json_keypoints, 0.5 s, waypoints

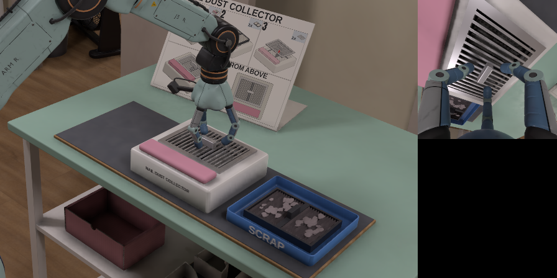R 536 -171 899, 0 -1 -100, 100 -1 0, 55, tips 0 -36 147, 30 18 146, -31 18 146. Base. Camera -545 -1011 1701, 68 53 -51, 65 -76 7
{"arm": {"points": [535.8, -170.1, 1018.9, 498.8, -171.0, 898.8, 573.9, -171.6, 899.1], "thumb": [0.0, -35.8, 146.8], "index": [30.3, 17.7, 146.2], "middle": [-30.9, 18.1, 146.4]}, "base": [0.0, 0.0, 0.000]}

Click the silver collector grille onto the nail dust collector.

{"arm": {"points": [529.6, -168.9, 1062.8, 481.1, -171.1, 940.2, 590.3, -172.0, 945.8], "thumb": [0.0, -52.8, 146.8], "index": [45.4, 26.7, 146.2], "middle": [-45.9, 26.1, 146.4]}, "base": [0.0, 0.1, 0.000]}
